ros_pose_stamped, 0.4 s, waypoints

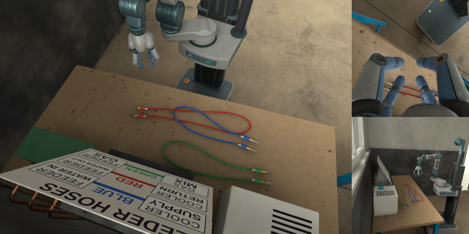R 418 -119 142, 0 0 -100, 0 100 0, 44, tips 0 -32 158, 32 0 158, 0 32 158, -32 0 158. Base. Camera 914 342 830, -39 -26 -88, -48 87 -4
pose: {position: {x: 0.4185, y: -0.1192, z: 0.1419}, orientation: {x: 0.000, y: -1.000, z: 0.000, w: 0.000}}
gripper: {position: 0.0444}
thumb: {thumb_x: 0.0000, thumb_y: -0.0317, thumb_z: 0.1577}
index: {index_x: 0.0317, index_y: 0.0000, index_z: 0.1577}
middle: {middle_x: 0.0000, middle_y: 0.0317, middle_z: 0.1577}
ring: {ring_x: -0.0317, ring_y: 0.0000, ring_z: 0.1577}
base: {forward: 0.0000, left: 0.0000, turn_left: 0.000}

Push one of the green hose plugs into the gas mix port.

pose: {position: {x: 0.4185, y: -0.1193, z: 0.1847}, orientation: {x: 0.000, y: -1.000, z: 0.000, w: 0.000}}
gripper: {position: 0.0443}
thumb: {thumb_x: 0.0000, thumb_y: -0.0316, thumb_z: 0.1578}
index: {index_x: 0.0315, index_y: 0.0000, index_z: 0.1578}
middle: {middle_x: 0.0000, middle_y: 0.0315, middle_z: 0.1578}
ring: {ring_x: -0.0315, ring_y: 0.0000, ring_z: 0.1578}
